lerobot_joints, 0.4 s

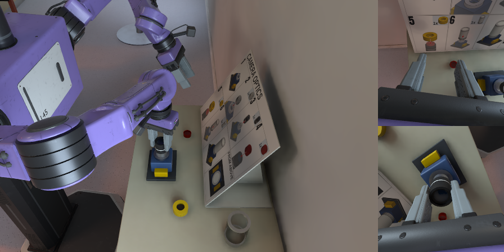R joints 112 17 68 106 83 84 161, 413 6 107, 0 0 -100, -97 24 0, 35. L joints 135 68 55 137 54 81 41, 462 214 195, 53 -4 -85, -9 -100 -1, 50. Torso joints 704. Camera 555 -558 749, -8 71 -70, 99 13 3
{"right_j1.pos": 112.5, "right_j2.pos": 17.2, "right_j3.pos": 68.1, "right_j4.pos": 105.7, "right_j5.pos": 83.5, "right_j6.pos": 83.7, "right_j7.pos": 161.1, "right_grip.pos": 37, "left_j1.pos": 134.8, "left_j2.pos": 68.3, "left_j3.pos": 54.9, "left_j4.pos": 136.7, "left_j5.pos": 53.9, "left_j6.pos": 81.2, "left_j7.pos": 41.1, "left_grip.pos": 53, "t1.pos": 703.5}

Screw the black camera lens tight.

{"right_j1.pos": 112.6, "right_j2.pos": 17.2, "right_j3.pos": 68.0, "right_j4.pos": 105.7, "right_j5.pos": 83.7, "right_j6.pos": 83.6, "right_j7.pos": 157.6, "right_grip.pos": 53, "left_j1.pos": 134.8, "left_j2.pos": 68.3, "left_j3.pos": 54.9, "left_j4.pos": 136.7, "left_j5.pos": 53.9, "left_j6.pos": 81.2, "left_j7.pos": 41.1, "left_grip.pos": 53, "t1.pos": 703.5}
